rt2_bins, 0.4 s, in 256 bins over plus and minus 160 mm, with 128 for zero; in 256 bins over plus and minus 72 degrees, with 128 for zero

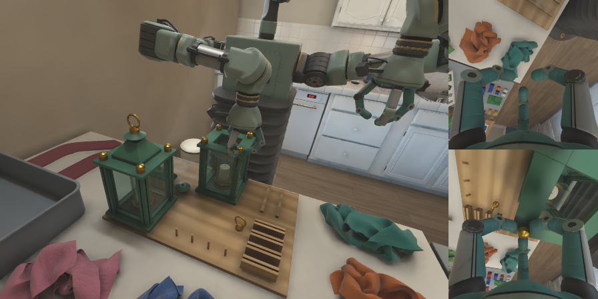R 422 58 207, 0 0 -100, -98 21 0, 24, tips 0 -20 133, 17 10 132, -18 10 132. L 369 371 361, -1 0 -100, -56 -83 0, 29, tips 0 23 133, 19 -11 133, -20 -11 133. Base. Camera 963 186 530, -83 -27 -50, -36 93 9

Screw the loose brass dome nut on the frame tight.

0 128 127 128 128 128 211 211 128 128 128 128 128 128 128 128 128 128 128 128 128 128 128 203 128 128 128 128 128 128 128 128 128 128 128 128
